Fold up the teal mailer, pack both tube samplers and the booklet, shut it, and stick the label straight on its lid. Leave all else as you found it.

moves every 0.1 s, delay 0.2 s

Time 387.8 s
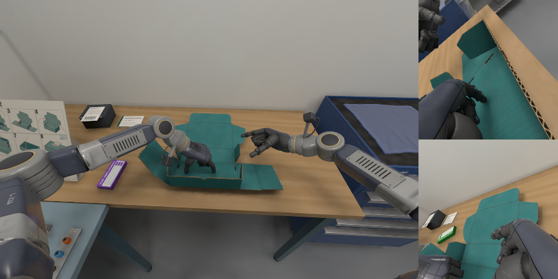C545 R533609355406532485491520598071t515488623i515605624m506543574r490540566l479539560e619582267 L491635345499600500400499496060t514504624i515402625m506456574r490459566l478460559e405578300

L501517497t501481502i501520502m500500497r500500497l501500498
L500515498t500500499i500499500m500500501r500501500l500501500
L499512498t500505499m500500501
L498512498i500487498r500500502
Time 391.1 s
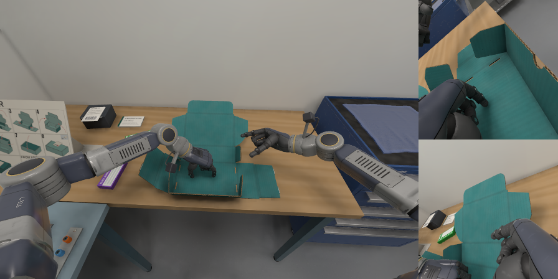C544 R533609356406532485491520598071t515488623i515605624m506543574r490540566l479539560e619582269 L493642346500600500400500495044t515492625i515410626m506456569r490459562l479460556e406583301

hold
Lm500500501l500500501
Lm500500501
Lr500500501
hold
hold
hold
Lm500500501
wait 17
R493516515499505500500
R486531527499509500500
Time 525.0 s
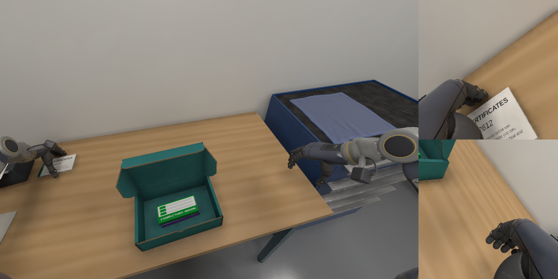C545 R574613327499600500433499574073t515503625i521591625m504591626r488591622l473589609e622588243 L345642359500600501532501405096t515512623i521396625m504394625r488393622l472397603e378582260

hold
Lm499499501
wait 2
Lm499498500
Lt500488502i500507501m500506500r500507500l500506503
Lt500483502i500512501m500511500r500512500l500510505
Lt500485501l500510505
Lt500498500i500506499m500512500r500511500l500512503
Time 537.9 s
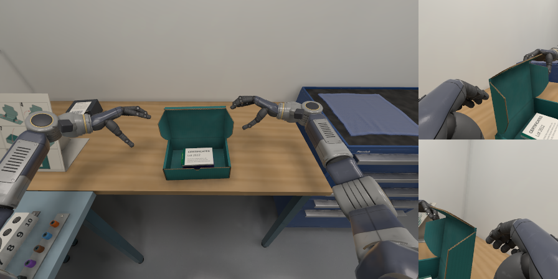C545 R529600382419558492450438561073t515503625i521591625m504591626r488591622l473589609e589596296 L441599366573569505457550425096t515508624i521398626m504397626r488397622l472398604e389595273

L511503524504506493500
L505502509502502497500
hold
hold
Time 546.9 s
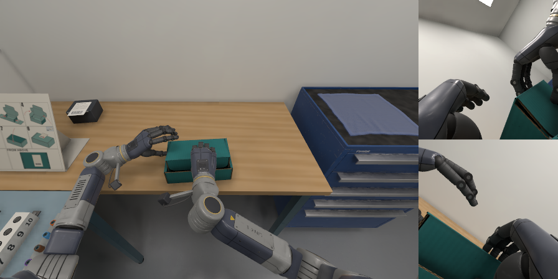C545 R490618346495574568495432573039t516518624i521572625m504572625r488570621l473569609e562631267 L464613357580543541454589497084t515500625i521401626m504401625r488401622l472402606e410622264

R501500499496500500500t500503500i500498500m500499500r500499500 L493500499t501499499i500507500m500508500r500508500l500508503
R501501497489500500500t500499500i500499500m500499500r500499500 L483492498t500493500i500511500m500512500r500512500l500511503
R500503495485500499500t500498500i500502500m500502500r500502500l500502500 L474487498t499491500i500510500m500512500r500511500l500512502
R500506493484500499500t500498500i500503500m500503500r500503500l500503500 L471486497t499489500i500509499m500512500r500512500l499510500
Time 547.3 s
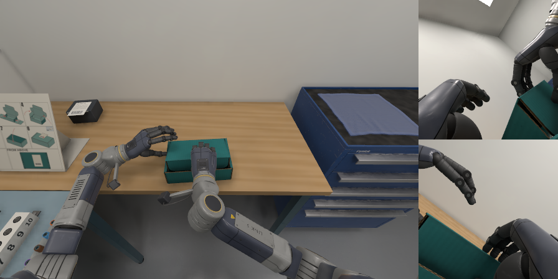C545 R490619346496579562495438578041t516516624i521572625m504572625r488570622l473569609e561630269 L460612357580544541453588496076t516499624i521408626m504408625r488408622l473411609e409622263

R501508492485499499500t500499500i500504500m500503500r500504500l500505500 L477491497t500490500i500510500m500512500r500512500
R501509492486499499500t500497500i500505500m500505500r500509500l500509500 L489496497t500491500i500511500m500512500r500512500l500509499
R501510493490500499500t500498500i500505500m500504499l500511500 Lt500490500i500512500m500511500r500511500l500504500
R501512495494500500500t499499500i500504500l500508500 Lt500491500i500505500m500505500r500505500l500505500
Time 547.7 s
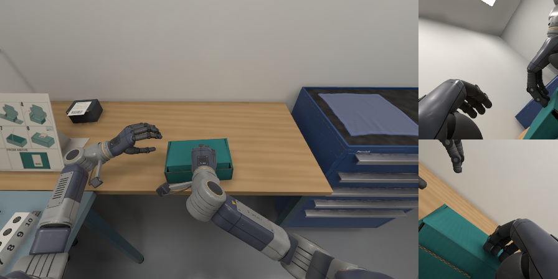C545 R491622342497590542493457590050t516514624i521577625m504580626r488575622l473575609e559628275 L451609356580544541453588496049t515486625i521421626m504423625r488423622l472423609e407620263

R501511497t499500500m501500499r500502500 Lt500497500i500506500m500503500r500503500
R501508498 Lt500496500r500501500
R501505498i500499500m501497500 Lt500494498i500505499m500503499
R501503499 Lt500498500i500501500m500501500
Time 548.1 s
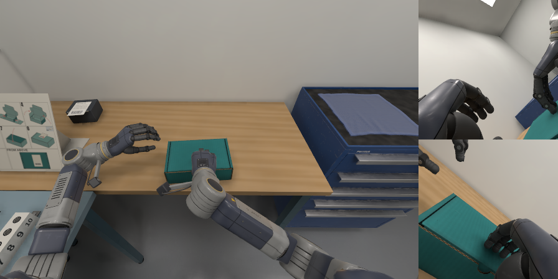C545 R491627341497593538493462592055t515513624i521581625m504584625r487580622l473583609e559629273 L451608356580544541453588496034t515479625i521429626m504429625r488429622l472428609e407620263

R500495500499500500500m500496500
R500482502497500500500m500496500e496489523
R501478502497500500500e496487525 Le497497501
R501488501m499500500
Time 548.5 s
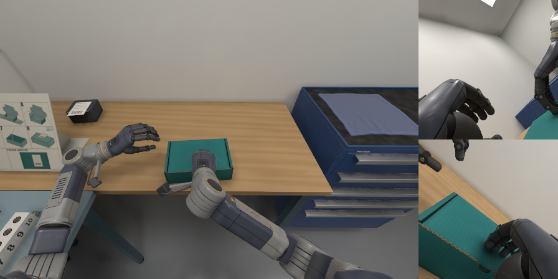C545 R491624341497593536493464593053t515513624i521580625m504580625r487580622l473583609e558627277 L451608356580544541453588496031t515477625i521430626m504430625r488429622l472428609e407620263

Rm500501500
R501499499500500500500
hold
hold
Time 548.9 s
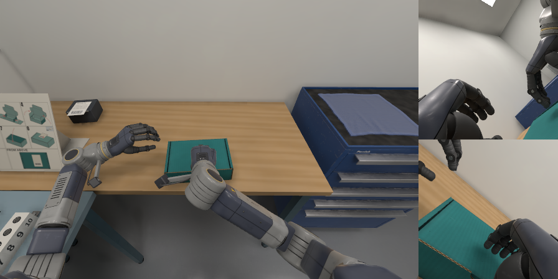C545 R491621341497594534493466594053t515513624i521580625m504580625r487581622l473583609e557625280 L451608356580544541453588496031t515477625i521430626m504430625r488429622l472428609e406619263

hold
hold
R502500499 L502499499
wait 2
L501499499
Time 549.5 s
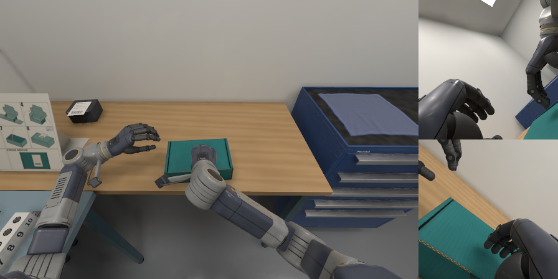C545 R491621341497594534493466594053t515513624i521580625m504580625r487581622l473583609e558625280 L451608356580544541453588496031t515477625i521430626m504430625r488429622l472428609e406619263

hold
R505499499500499500500t500503500i500497500m500497500r500498500l500498500 L502499502500499500500
R522497495499493500500t500509499i500496500m500498500 L509501520500495501500
R541495490499486500500t500503500i500498500m500498500l500498500 L516503539500490502500
R550493487499483500500t501510499i500495500m500497500 L517503542500488502500e506495520
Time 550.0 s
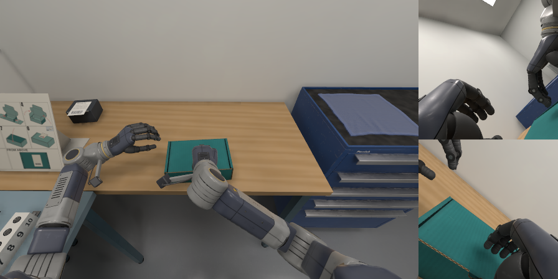C545 R493621341497594534491466594050t515514624i521579625m504579625r488580622l473582609e558625279 L452608358579544542453588495031t515477625i521430626m504430625r488429622l472428609e406619263

R550492487500482500500t500497500i500501500m500499500 L513504534500486503500e505498511
R549492487500482499500i500501500 L504505518500484503500
R549492487500482499500 L496506501500483503500
R549492488499482499500 L488506487500482503500
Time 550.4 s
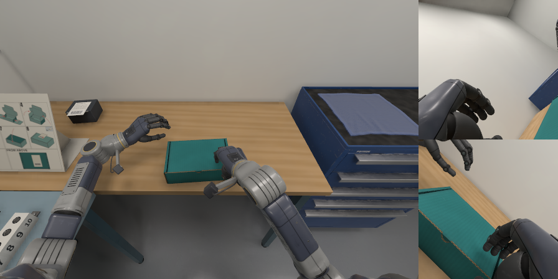C545 R512618336488594531467467589042t515520624i521576625m504577625r488579622l473580609e567632260 L457611374568547556452586486031t515477625i521430626m504430625r488429622l472428609e408618270

R549493488499482499500 L485506478500481503500
R549493488499482499500e523494498 L484506475499481503500
R549493488499482500500e529491502 L485506474499481503500
R549493488499482500500 L485506475500481503500
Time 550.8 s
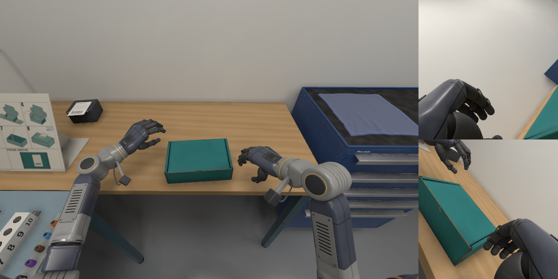C545 R536615331481595526442468575047t515516624i521577625m504577625r488579622l473580609e573633250 L450614368546551573454584470031t515477625i521430626m504430625r488429622l472428609e416628251

R545493488499483500500 L486505477500483503500e544515469
R528495492499490500500 L491503486499490502500
hold
R499500500499499499500 L498501499500500500500
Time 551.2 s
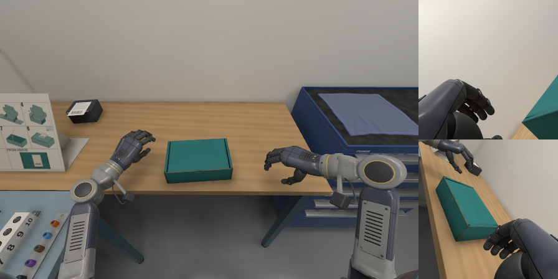C545 R554612326476595521427468561047t515516624i521577625m504577625r488579622l473580609e583628252 L443616360525552582460582460031t515477625i521430626m504430625r488429622l472428609e432635238

L498500499
R499500499500500500500
hold
hold
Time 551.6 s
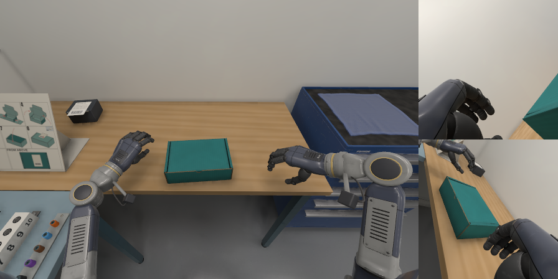C545 R554612326476595519427469560047t515516624i521577625m504577625r488579622l473580609e585628252 L443616360525552581460582460031t515477625i521430626m504430625r488429622l472428609e433635238

R499499499
hold
L499500499
hold
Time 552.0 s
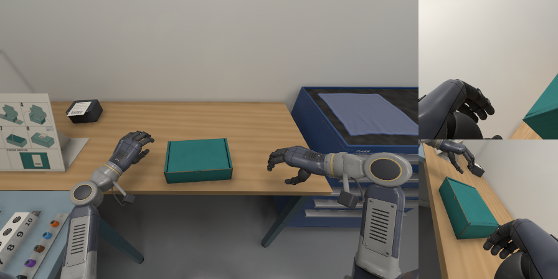C545 R554612326476595520427469561047t515516624i521577625m504577625r488579622l473580609e584628252 L443616360525552581460582460031t515477625i521430626m504430625r488429622l472428609e433635238

L499499499
hold
hold
hold
L500500499 B503500500
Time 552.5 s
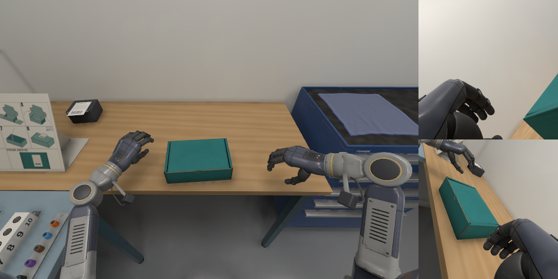C545 R554612326476595520427469561047t515516624i521577625m504577625r488579622l473580609e584628252 L443616360525552581460582460031t515477625i521430626m504430625r488429622l472428609e433635238

B513500500
B526499501
B538499501
B547498501
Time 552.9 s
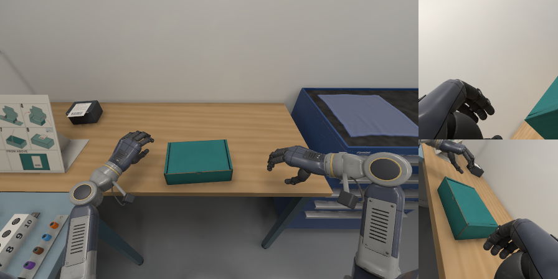C544 R554612327476595520427469560047t515516624i521577625m504577625r488579622l473580609e584628254 L443616361525552582460583460031t515477625i521430626m504430625r488429622l472428609e433635240

B551498502
B551498502
B548499501
B540499501
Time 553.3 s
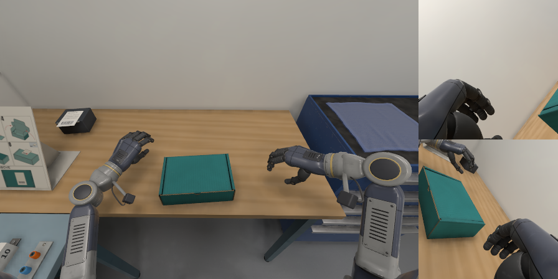C545 R554612326476595519427469561047t515516624i521577625m504577625r488579622l473580609e584628251 L443617360525552581460582460031t515477625i521430626m504430625r488429622l472428609e432634237

B529499501
B516499501
hold
hold
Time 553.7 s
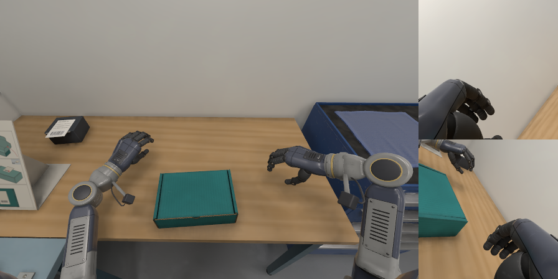C545 R554612325476595519427469561047t515516624i521577625m504577625r488579622l473580609e584628249 L443617359525553581460582459031t515477625i521430626m504430625r488429622l472428609e433634235

hold
hold
hold
hold
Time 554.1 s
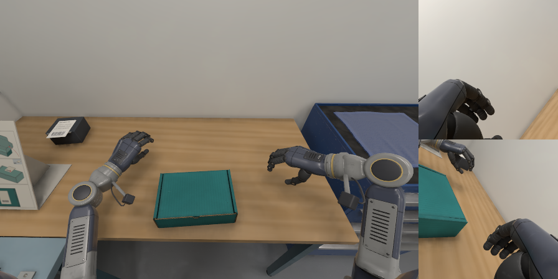C544 R554612326476595520427469561047t515516624i521577625m504577625r488579622l473580609e584628253 L443616360525552582460582460031t515477625i521430626m504430625r488429622l472428609e433635239

hold
hold
hold
hold
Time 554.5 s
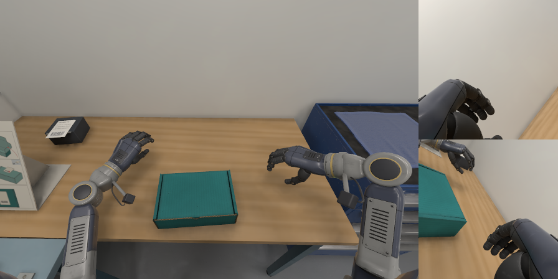C545 R554612326476595520427469561047t515516624i521577625m504577625r488579622l473580609e584628252 L443616360525552581460582460031t515477625i521430626m504430625r488429622l472428609e433635238

L482502513500493501500
L463504526500486502500
L456504529499483503500
L454504525499482503500
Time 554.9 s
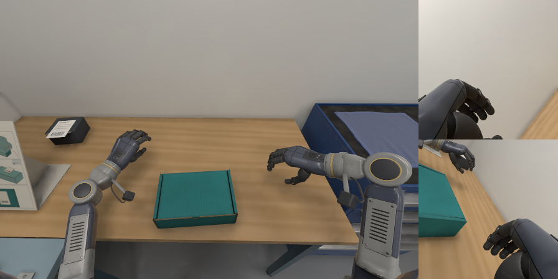C545 R554612326476595520427469561047t515516624i521577625m504577625r488579622l473580609e584628252 L437617364519553583462582457031t515477625i521430626m504430625r488429622l472428609e430634239

L453503518500481503500e485495508
L451504511500481503500e489496504
L449504504500481503500e493497502
L447504500500481503500
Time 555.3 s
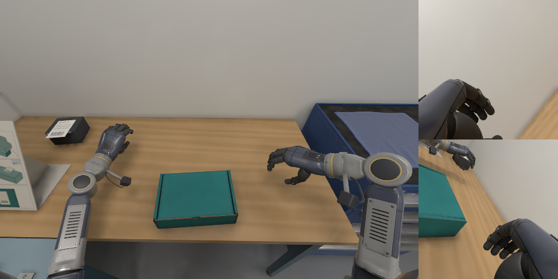C545 R554612326476595520427469561047t515516624i521577625m504577625r488579622l473580609e584628252 L413619374491554584473579446031t515477625i521430626m504430625r488429622l472428609e421631244

L447504498500480504500
L447505497499480504500
L448505498499481503500
L448505498499481503500
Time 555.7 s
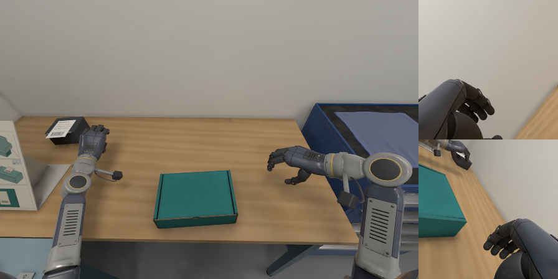C545 R554612326476595520427469561047t515516624i521577625m504577625r488579622l473580609e584628252 L389621374464553577486578439031t515477625i521430626m504430625r488429622l472428609e422631246

L448505498500481503500
L449506497500481503500
L447505497499481504500
L450506498499482504500
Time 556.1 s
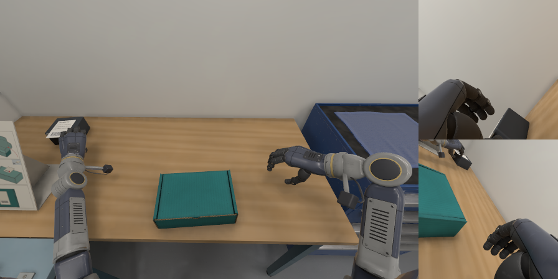C545 R554612326476595520427469561047t515516624i521577625m504577625r488579622l473580609e584628252 L365623373442552563500577437031t515477625i521430626m504430625r488429622l472428609e428632256

L468504499499488502500
hold
L499500499500499500500
hold
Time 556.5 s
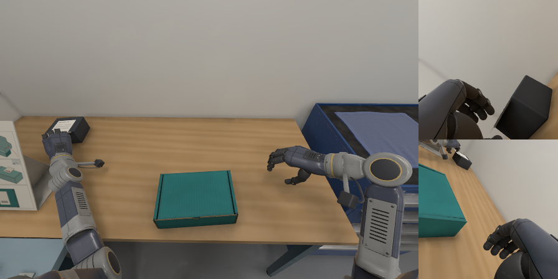C545 R554612326476595520427469561047t515516624i521577625m504577625r488579622l473580609e584628252 L351625372431551551509577436031t515477625i521430626m504430625r488429622l472428609e432630266

L499499500t500496500i500504500m500503500r500504500l500504500
L492500507t500494500i500506500m500505500r500505500l500505500
L484501515i500506500m500505500r500505500l500505500
L479501519t500494500i500506500m500505500r500505500l500506500
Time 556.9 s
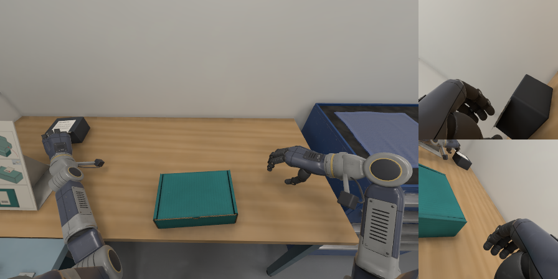C545 R554612326476595520427469561047t515516624i521577625m504577625r488579622l473580609e584628252 L349626374431551551509577436025t515474625i521434626m504433625r488432622l472431609e431629268

L479500519t500495500i500506500m500505500r500505500l500505500
L484499514t499495500i500506500m500505500r500505500l500506500
L489500509t499495500i500501500m500505500r500505500l500506500
L494499505t500495500m500505500r500505500l501506500
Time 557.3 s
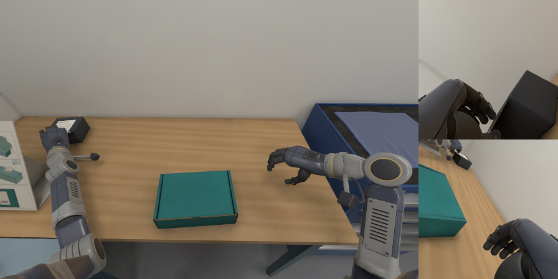C545 R554612326476595520427469561047t515516624i521577625m504577625r488579622l473580609e584628252 L342626381431551551509577437014t516468625i521440626m504438625r488438622l472437609e422624272

Lt500494500m500505500r500506500l501506500
L500498500t500494500m500505500r500506500l500506500
L500496500t500494500m500505500r500506500
L500496500t501494498i500505499m500500499l500502500
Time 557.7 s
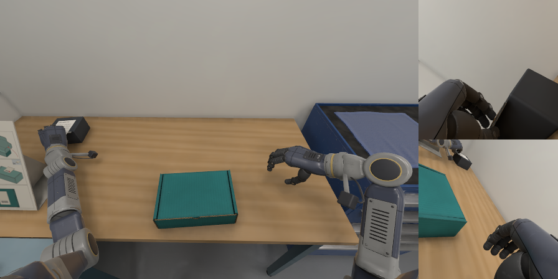C545 R554612326476595520427469561047t515516624i521577625m504577625r488579622l473580609e584628252 L339626383431551551509577437005t515463625i521440626m504445626r488445622l472445609e418621274

L500497500t502490496i500507498m500501499
L500498500t502489495i500508498m500502498
Lm500503498
Li500508498m500505498r500501500l500501500
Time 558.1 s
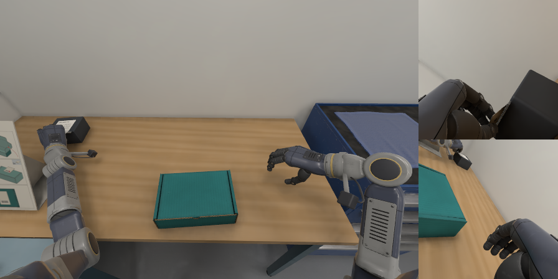C545 R554612326476595520427469561047t515516624i521577625m504577625r488579622l473580609e584628252 L339624383431551551509577437000t515457623i521442625m504446625r488449622l472447609e419621275

Lt500491497i500508497
R499500501500499500500 L501499499t500490496
R492499512499494497500 L501496499
R484498524498489494500 L501491500
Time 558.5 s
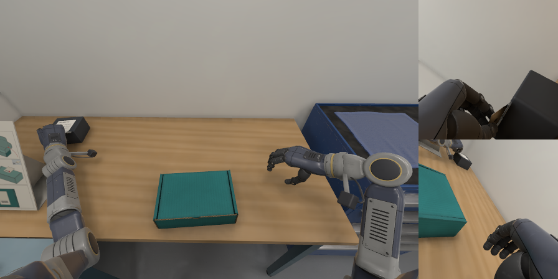C545 R554612326476595520427469561047t515516624i521577625m504577625r488579622l473580609e584628252 L339624383431551551509577437000t515458624i521443625m504447625r488450622l472448610e418621275

R480498531497486493500 L503474505
R480498532498485492500 L506457511
R480498531498485492500 L512454509
R480498531498485493500 L517461501t500495499i499503499e523495519
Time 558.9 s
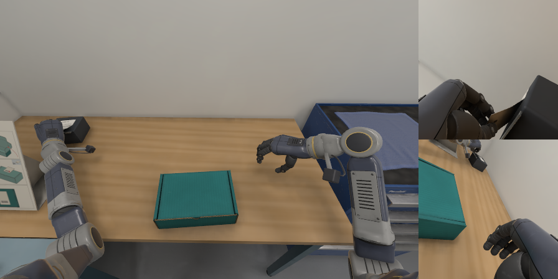C545 R547612337482598512415478548047t515516624i521577625m504577625r488579622l473580609e592621264 L340617385431551551509577437000t515457623i521445625m504447625r488450622l472448609e421621277

R480498531498485493500 L524474490501500500500e526506504
R479498531498486493500 L531486478502500500500e531515492
R479498531498486493500 L537495471502501501500t500494498i500504499e535519482
R479498531498485492500 L540498467t500492497i500505498e535519475
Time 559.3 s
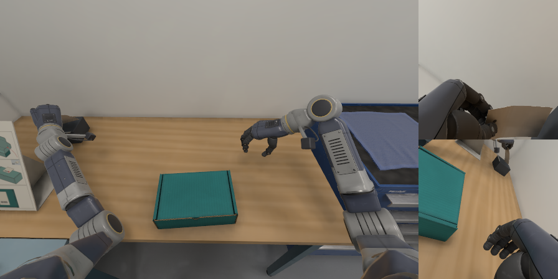C545 R538611351492600505404491527047t515516624i521577625m504577625r488579622l473580609e593607284 L349603384431550552509577437000t515457624i521444625m504447625r488450622l472448609e430619284

R479499531498485492500 L541500466501501500500t500491497i500506498
R480499529498487493500 L541500466502501500500t500490496m501505497
R488498518499492496500 L542500466i500507498m501506497
R496499506 L542500467501501500500
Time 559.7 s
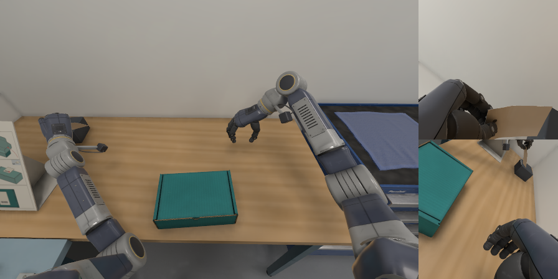C545 R528611366504600500400504503047t515516624i521577625m504577625r488579622l473580609e581588305 L368603368431548554507579439000t515457624i521444625m504447625r488450622l472448609e449630269

L544499470502501500500
R502500498501500500500 L545499474e512508458
L547500484501501500500e500506461
L547500493501501500500e492504468
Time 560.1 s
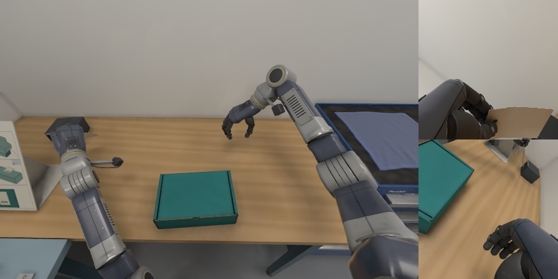C545 R527611368505600500400505500047t515516624i521577625m504577625r488579622l473580609e579586307 L387603356432547556506580440000t515457624i522445625m505447625r488450622l472448609e457635251

L550500499501501500500
L551500503502501500500
L535499503
L514500500
